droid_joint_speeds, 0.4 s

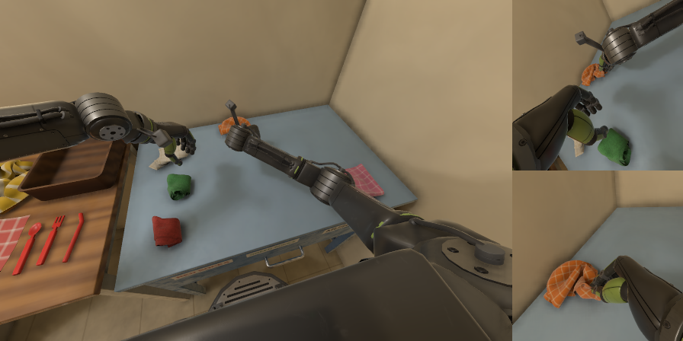R joints 50 14 -55 79 -2 -84 139, 664 -110 883, 67 30 -67, 28 -95 -14, 0, tips 14 45 124, 21 51 126, 3 47 125, -13 47 122, -28 49 109. L joints 109 42 -111 110 80 -45 34, 492 92 988, -1 0 -100, -77 64 1, 33, tips 15 -23 124, 21 -71 125, 4 -71 125, -12 -71 121, -28 -74 109. Torso joints 412. Base. Head -15 52. Camera 96 -19 1374, 59 -16 -79, -26 -97 0

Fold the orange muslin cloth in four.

[0.08, 0.12, -0.01, 0.30, 0.15, -0.17, -0.21, 1.00, 0.000, 0.000, 0.000, 0.000, 0.000, 0.000, 0.000, 0.000, 0.000, 0.000, 0.000, 0.000, 0.000, 0.000, 0.000, 0.00, 0.00, 0.00, 0.00, 0.00, 0.00, 0.00, 0.65, 0.000, 0.000, 0.000, 0.000, 0.000, 0.000, 0.000, 0.000, 0.000, 0.000, 0.000, 0.000, 0.000, 0.000, 0.000, 0.000, 0.000, 0.000, 0.000, 0.00, 0.00]
